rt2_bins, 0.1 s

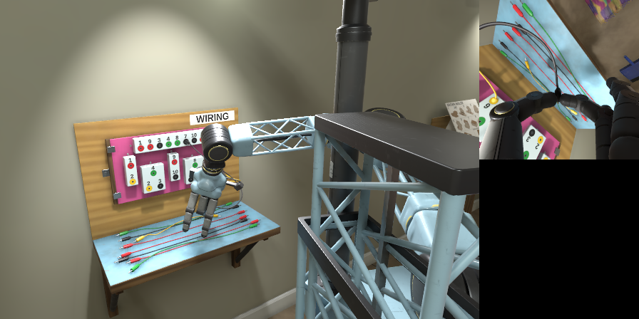R -324 627 885, -11 46 -88, -40 -84 -38, 4, tips 0 -16 159, 30 95 176, 0 11 161, -30 97 176. Base. Camera -375 -359 1342, 16 94 -29, 98 -17 -1

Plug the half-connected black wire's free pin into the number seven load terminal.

0 130 135 131 133 128 112 255 128 128 128 128 128 128 128 128 128 128 128 128 128 128 128
